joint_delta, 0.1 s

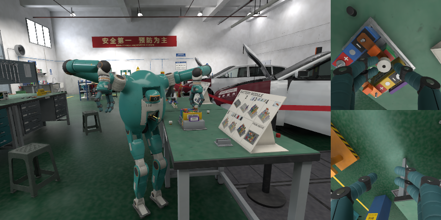R joints 72 113 -54 122 94 -77 -87, 395 -449 205, 28 -16 -95, -46 84 -28, 31, tips 0 -25 146, 12 24 147, -12 24 147. L joints 98 78 -77 121 -78 85 79, 394 224 151, 0 0 -100, 97 25 0, 28, tips 0 23 145, 12 -22 147, -12 -22 147. Torso joints 470. Base. Camera 1357 -710 378, -81 55 -19, 56 82 -3

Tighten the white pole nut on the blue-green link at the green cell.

R501501501501501499500499t500500500i500500500m500501500 L510505488503503493787499t500500500i500500500m500500500 B500500500
